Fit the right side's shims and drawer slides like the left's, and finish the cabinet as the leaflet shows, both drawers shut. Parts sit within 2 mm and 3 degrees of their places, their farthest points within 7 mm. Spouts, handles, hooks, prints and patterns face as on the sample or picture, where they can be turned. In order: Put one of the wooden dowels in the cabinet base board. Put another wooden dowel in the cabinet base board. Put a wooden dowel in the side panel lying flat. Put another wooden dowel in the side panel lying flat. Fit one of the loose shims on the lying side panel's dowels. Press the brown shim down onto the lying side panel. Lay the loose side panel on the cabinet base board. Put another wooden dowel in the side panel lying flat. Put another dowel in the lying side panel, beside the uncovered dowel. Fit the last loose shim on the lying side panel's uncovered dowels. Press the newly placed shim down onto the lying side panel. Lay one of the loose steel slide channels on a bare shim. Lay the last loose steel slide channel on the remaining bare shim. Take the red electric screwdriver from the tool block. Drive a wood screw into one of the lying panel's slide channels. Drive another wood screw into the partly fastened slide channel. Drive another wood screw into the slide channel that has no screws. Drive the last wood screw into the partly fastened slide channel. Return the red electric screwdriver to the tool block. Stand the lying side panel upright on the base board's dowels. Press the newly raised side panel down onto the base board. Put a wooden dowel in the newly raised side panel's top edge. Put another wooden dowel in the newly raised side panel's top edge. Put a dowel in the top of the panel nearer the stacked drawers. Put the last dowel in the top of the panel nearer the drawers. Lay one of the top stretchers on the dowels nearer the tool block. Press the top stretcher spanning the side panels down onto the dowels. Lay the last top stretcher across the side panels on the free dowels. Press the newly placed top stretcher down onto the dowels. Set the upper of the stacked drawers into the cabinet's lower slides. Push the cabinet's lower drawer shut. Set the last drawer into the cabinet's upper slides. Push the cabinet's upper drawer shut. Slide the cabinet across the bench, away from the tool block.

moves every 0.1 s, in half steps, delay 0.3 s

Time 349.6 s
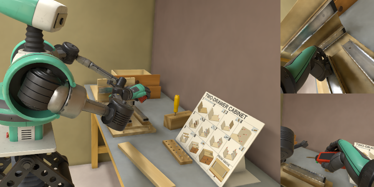C516 R508605598530565570573437527036t514519625i521569625m504569625r487569621l471565609e482583474 L473642642501600501531500405006t517468607i518438607m506457574r490460566l479461560e405553608

hold
Rt504545482i499476491m501487495r501495499l500500501 Li499500501
hold
Lt500495500i500504501
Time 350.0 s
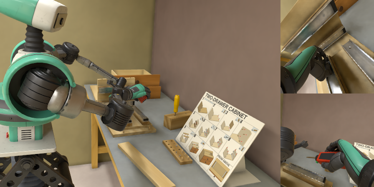C516 R508605598530565570573437527036t514519625i521569625m504569625r487569621l471565609e482583474 L473642642501600500532500405006t517468607i518438607m506457574r490460566l479461560e405553608

Rl502501500
Li500505500
L499504498i500505500
Rl500499499 Lt500499500
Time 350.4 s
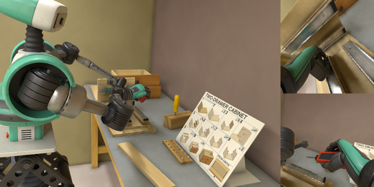C516 R508605598530565570573437527036t514519625i521569625m505569625r488570621l471565610e482583474 L473642642501600500532500405003t517466607i518440608m506457574r490460566l479461560e405553608

Lt500499500i500504501
Lt500498500i500504501
Lt500497500
Lt500496500
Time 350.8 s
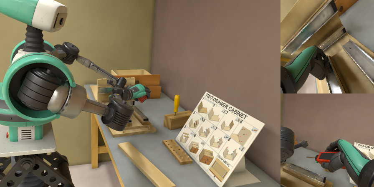C516 R508605598530565570573437527036t515519625i521569625m505569625r488570621l472565609e482583474 L473642642501600500532500405000t517463606i519445607m506457574r490460566l479461560e405553608

Lt500499499i500502499
Lt501497497i501504497m500500497r500500497l500500498
Rt505545482l500499500
Lt501496498m500500497r500500497l501500497
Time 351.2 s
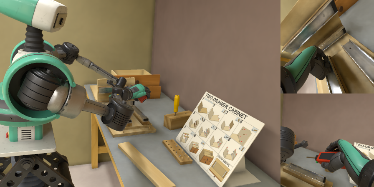C516 R508605598530565570573437527036t515519625i521569625m505569625r488570621l472565609e482583474 L473641642501600500532500405000t517461607i519447608m506457574r490460566l479461560e405553608

Li500504499m500500497r500500497
Lm500500497r500500497l501499497
Lm500500497r500500497
hold
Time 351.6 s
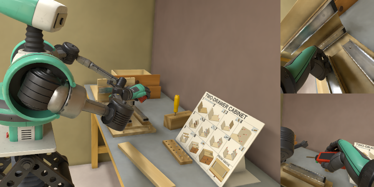C516 R508605598530565570573437527036t516519625i521569625m505569625r488569621l472565609e482583474 L473642642501600500532500405000t518462606i519447607m506456571r490460563l479461557e405553608

L499502498m500500497r500499498l500499498
L499498498
L499496498
L499492498t500495497m500499499r500499499l500499499
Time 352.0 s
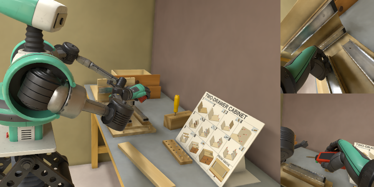C516 R508605598530565570573437527036t516519625i521569625m505569625r488569621l472564609e482583474 L473642642501600500532500405000t518462607i519448607m507456567r490460559l479460554e405553608

L500488500
L500484500
L499480498
L499480498
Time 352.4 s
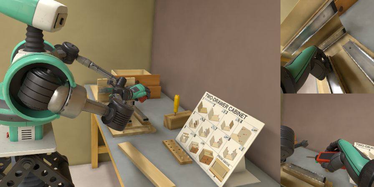C516 R508605599530565570573437527036t516519625i521569625m505569625r488569621l472564609e482583474 L473640642501600500531500405000t517462607i519448608m507455565r490458558l479458552e405553608

L500480500
L500480500
L500484500
hold
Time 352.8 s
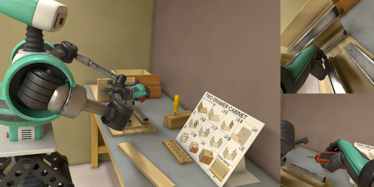C516 R508605599530565570573437527036t516519625i521569625m505569625r488569621l472564609e482583474 L473637642501600500531500405000t517462607i519448608m507455565r490458558l479458552e403551608

hold
Rt503545482l501500500 L499498498
hold
Le491520502
L502498499e481534502
Le483538500
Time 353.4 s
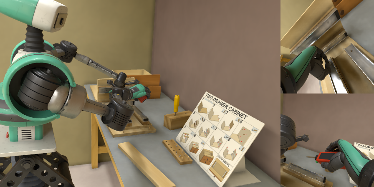C516 R508605599530565570573437527036t516519625i521569625m505569625r488569621l472565609e482583474 L473635642501600500531500405000t517462607i519448608m507455565r490458558l479458552e402551609

Le487534500
L500498500e486534498
L500498500502500499500e488538497
Le488532497
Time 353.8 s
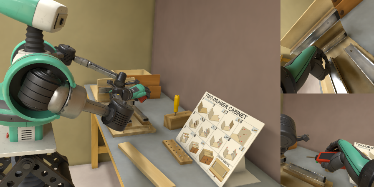C516 R508605599530565570573437527036t516519625i521569625m505569625r488569621l472565609e482583474 L473635642501600500532499405000t517462607i519448608m507455565r490458558l479458552e400558609

Le489532496
Le491534494
L502498499e492534493
Le494536492
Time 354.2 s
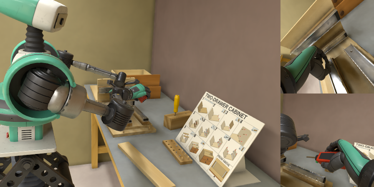C516 R508605599530565570573437527036t516519625i521569625m505569625r488569621l472565609e482583474 L473635642501600500532500405000t517462607i519448608m507455565r490458558l479458552e397565608

Le494538489
L500498500e495540486
Le496540485
L502498499e498542484
